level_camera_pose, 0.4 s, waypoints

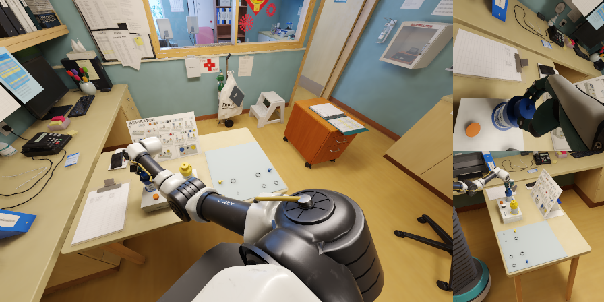R -413 620 457, 0 100 0, -97 0 24, 33, tips 16 22 124, 24 70 125, 5 69 125, -10 43 56, -22 42 51. Base. Head -43 45. Camera 1562, 0 71 70, 100 0 0
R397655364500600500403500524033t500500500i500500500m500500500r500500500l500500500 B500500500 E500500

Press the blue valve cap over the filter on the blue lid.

R397658364500600499403500524018t504539485i498479494m500481492r500499500l501500500 B500501501
